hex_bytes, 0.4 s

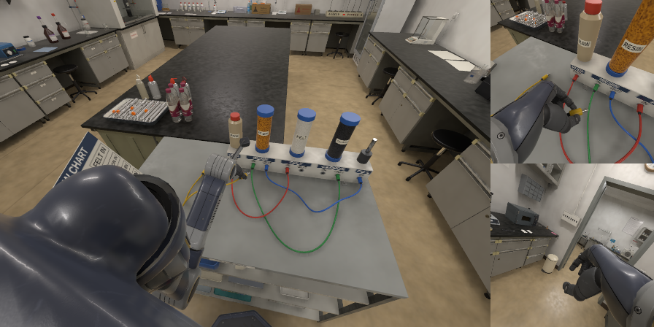R 525 432 -291, 35 84 -42, 17 -50 -85, 15, tips 15 26 124, 15 69 126, 7 43 74, -10 40 66, -22 39 59. L -13 558 475, 54 82 18, 59 -22 -78, 2, tips 16 -35 124, 16 -58 125, 7 -45 63, -10 -43 56, -22 -42 51. Base. Head 39 46. Camera 693, 0 72 69, 100 0 0

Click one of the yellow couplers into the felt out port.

7FC8027FE800800800D5F800800800800800800800800800800800800800800800A1EB44A7E85F8AC52CFFF800800800800800800800800800800800800800800800800800800800800
